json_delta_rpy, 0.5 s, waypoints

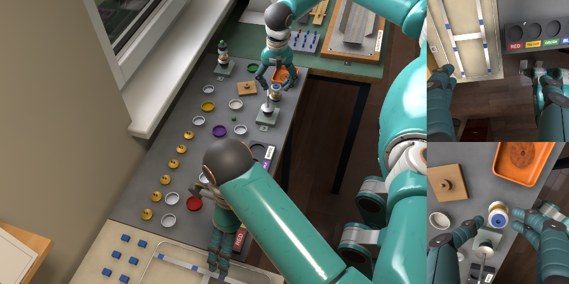R 485 -77 61, 0 0 -100, -86 -50 0, 42, tips 0 -31 146, 12 29 147, -12 29 147. L 331 460 175, 0 0 -100, 0 -100 0, 126, tips 0 75 145, 12 -74 147, -12 -74 147. Base. Camera 154 717 834, 39 -51 -77, -86 -50 -11

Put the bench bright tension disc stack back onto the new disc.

{"right": {"position": {"x": 0.1, "y": 0.2, "z": -37.6}, "rotation": {"roll": 0.1, "pitch": -0.1, "yaw": 0.0}, "grip": 0.23, "thumb": {"thumb_x": 0.0, "thumb_y": 7.3, "thumb_z": 0.0}, "index": {"index_x": 0.0, "index_y": -7.1, "index_z": 0.0}, "middle": {"middle_x": 0.0, "middle_y": -6.8, "middle_z": 0.0}}, "left": {"position": {"x": 0.1, "y": 0.0, "z": 0.0}}, "base": {"forward": 0.0, "left": -0.1, "turn_left": 0.0}}
